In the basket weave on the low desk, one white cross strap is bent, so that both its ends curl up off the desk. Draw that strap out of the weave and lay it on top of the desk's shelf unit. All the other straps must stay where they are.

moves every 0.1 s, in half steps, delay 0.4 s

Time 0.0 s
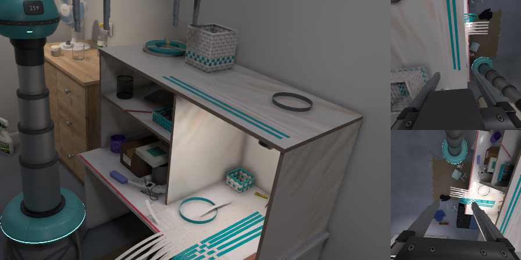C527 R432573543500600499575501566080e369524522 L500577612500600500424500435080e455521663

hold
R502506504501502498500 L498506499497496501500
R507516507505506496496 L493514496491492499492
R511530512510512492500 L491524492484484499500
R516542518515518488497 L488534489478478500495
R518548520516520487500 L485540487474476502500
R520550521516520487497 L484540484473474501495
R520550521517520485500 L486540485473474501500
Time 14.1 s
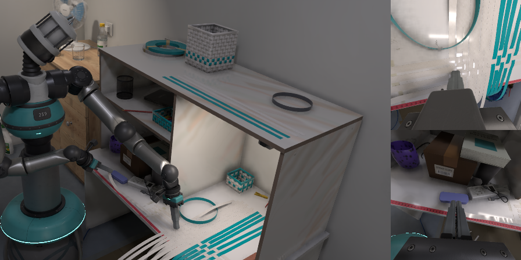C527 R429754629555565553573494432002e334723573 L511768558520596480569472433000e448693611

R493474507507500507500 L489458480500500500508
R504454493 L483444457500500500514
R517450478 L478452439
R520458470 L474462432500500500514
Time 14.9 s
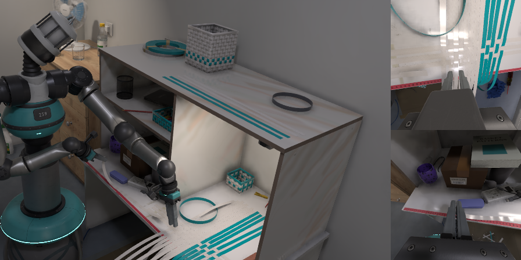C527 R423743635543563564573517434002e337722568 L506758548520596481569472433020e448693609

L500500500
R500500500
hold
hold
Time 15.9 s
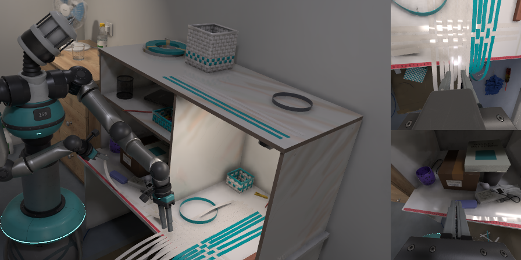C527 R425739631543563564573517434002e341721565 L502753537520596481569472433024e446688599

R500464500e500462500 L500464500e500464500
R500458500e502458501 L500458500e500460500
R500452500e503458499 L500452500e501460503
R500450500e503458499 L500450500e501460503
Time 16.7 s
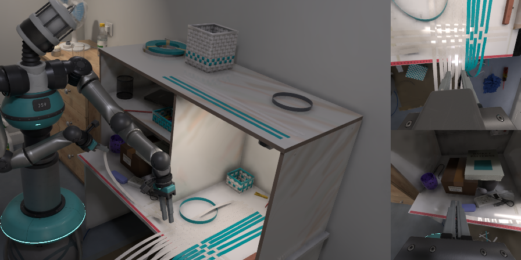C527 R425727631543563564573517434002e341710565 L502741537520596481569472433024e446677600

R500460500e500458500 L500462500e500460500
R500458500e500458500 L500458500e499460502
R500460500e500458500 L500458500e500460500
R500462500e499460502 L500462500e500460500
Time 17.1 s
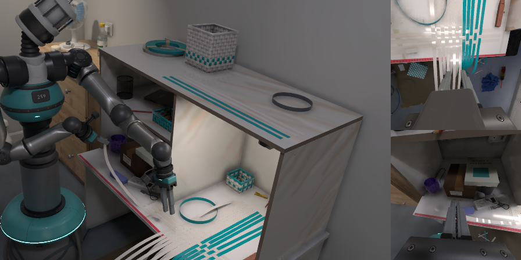C527 R425717631543563564573517434002e341701565 L502731537520596481569472433024e446668600

R500464500e499460502 L500464500e500460500
R500458500e500458500 L500458500e500460500
R500458500e500458500 L500458500e499460502
R500460500e500458500 L500460500e500460500
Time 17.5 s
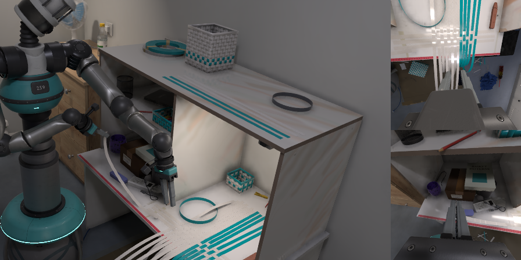C527 R425708631543563564573517434002e341693565 L502722537520596481569472433024e446659600

R500462500e500460500 L500462500e500460500
R500460500e500460500 L500460500e500460500
R500458500e500460500 L500458500e499460502
R500458500e500458500 L500458500e499460502
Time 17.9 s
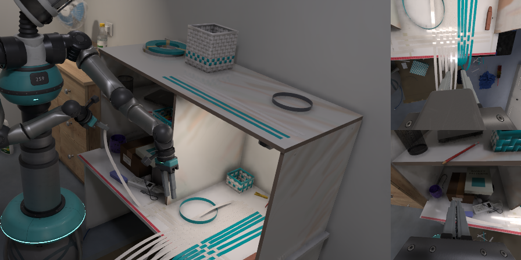C527 R425700631543563564573517434002e341684565 L502713537520596481569472433024e446650600

R500460500e500458500 L500462500e500460500
R500460500e500460500 L500460500e500460500
R500460500e500460500 L500460500e500460500
R500460500e500460500 L500458500e500460500
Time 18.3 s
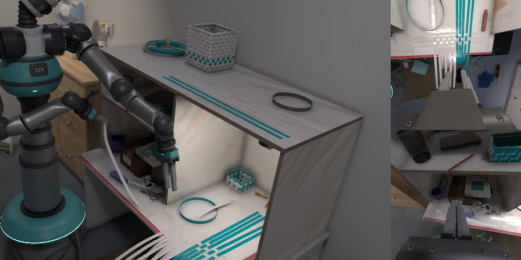C527 R425691631543563564573517434002e341675565 L502705537520596481569472433024e446642600

R500462500e500458500 L500462500e500460500
R500462500e500460500 L500462500e500460500
R500460500e500460500 L500462500e500460500
R500460500e500460500 L500460500e500460500
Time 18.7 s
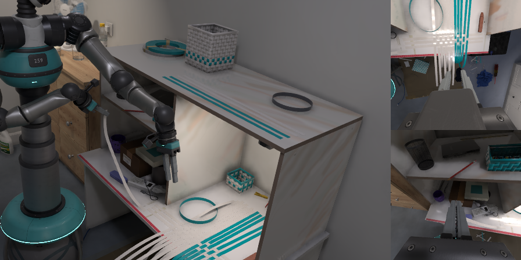C527 R425682631543563564573517434002e341666565 L502696537520596481569472433024e446633600

R500460500e500460500 L500460500e500460500
R500460500e500460500 L500460500e500460500
R500460500e500460500 L500460500e500460500
R500460500e500460500 L500460500e500460500
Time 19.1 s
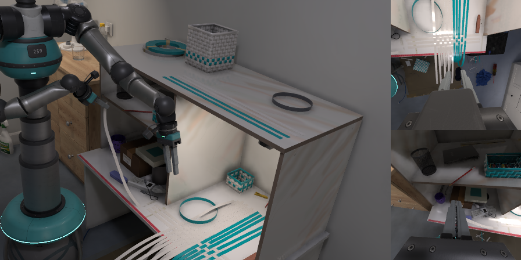C527 R425674631543563564573517434002e341658565 L502688537520596481569472433024e446624600

R500460500e500460500 L500458500e500460500
R500464500e499460502 L500462500e500460500
R500470500e497460501 L500470500e498460499
R500478500e496466499 L500478500e498466496
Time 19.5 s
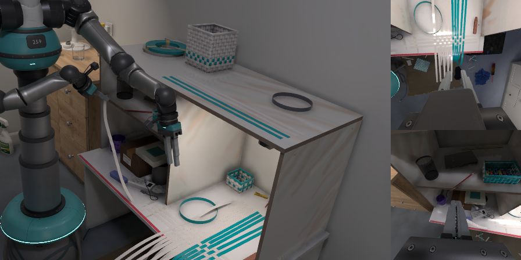C527 R425665631543563564573517434002e341649565 L502679537520596481569472433024e446616600

R499486502e497480501 L499486497e498480499
Re499492502 Le500492500
R500498500
L502498501
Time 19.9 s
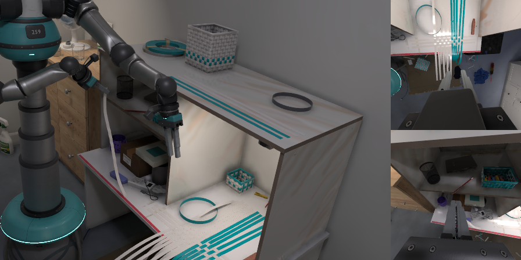C527 R425658631543563564573517434002e341641565 L502672537520596481569472433024e446607600

hold
hold
R501494488497498493500 L494492505501506503500
R501490477493496486500 L487482513502512504504
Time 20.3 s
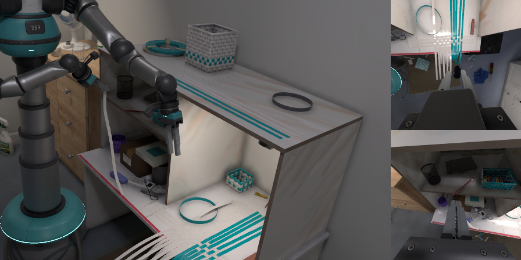C527 R425656631543563564573517434002e341638566 L502670537520596481569472433024e446604599

R503488463489494478500 L479474520504518505500
R503486456486492471500 L473470525504522508507
R503484449485492468500 L472468527503524509500
R503484449485492468500 L470468526505524511500
R505484450484492467500 L472468527505524511500
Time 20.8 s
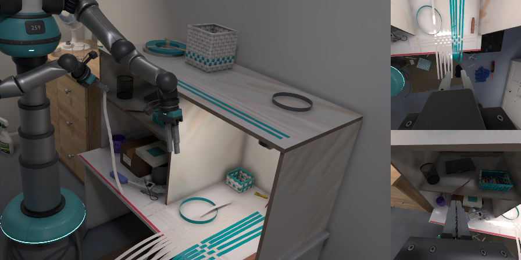C527 R425655628545563563575512435002e340638563 L500668538518597481567474430025e447605602

R505486450484492467500 L472468527505524511505
R504486452484492467500 L471470529506526509500
R503486453485492465500 L471472529506526509503
R501488455485492465500 L471476529505524511500
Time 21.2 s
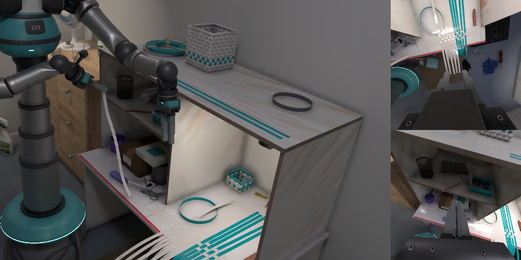C527 R426652619554559560578491438002e335636554 L495662543510598481557479420032e448608608

R501492460485492468500 L472478527503524509503
R501494462485494468500 L472482527503524509500
R502496465484492467500 L474488528506524509503
R501498467484492467500 L473492530506524509500e509494518
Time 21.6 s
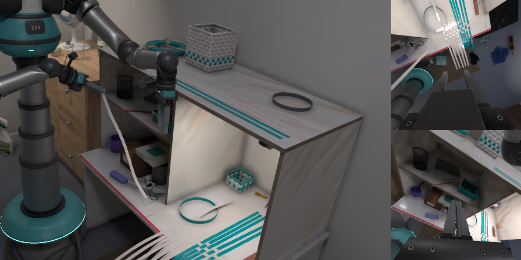C527 R427648608565550557576461447002e328633545 L488654550499599484540486409040e450608613

R500498468484492467500 L471494529505526511503e514490526
R497500472484492467500 L473496530505526511500e515488527
R498502474484492467500 L473498530505524511503e515488525
R498504474484492467500 L473500530505524511500e512488525
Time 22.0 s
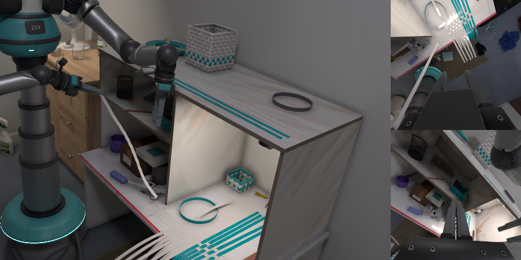C527 R427647599573540555566438457002e322628537 L482650556490599488524491403046e451609617

R499504477484492467500 L473500530503524509503e512488525
R499504477485492468500 L474500528504524508500e511486522
R497504476485492468500 L474500528506524509500e511486520
R497504476484492467500 L479500524504520508500e509488516
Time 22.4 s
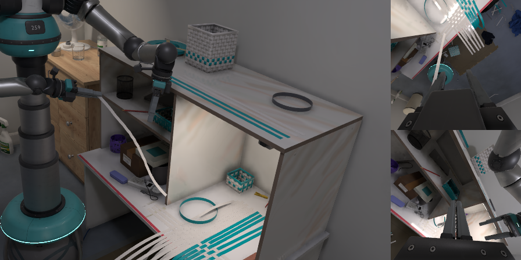C527 R427647593578529556551420470002e320622529 L476650562482598495506496400052e454606622

R496502481484492467500 L484500516503514507500e507492512
R496502481485492468500 L492500509
R495504479485492468500
R497504483487492472500 L500498500500500500500
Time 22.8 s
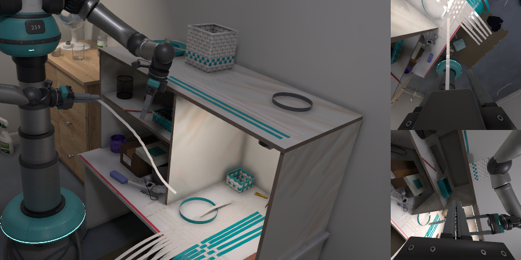C527 R426648588580516558532407483002e326612519 L471650569475597502487499401055e457604627

R497502491491494482500
R499500494497498491500
hold
hold
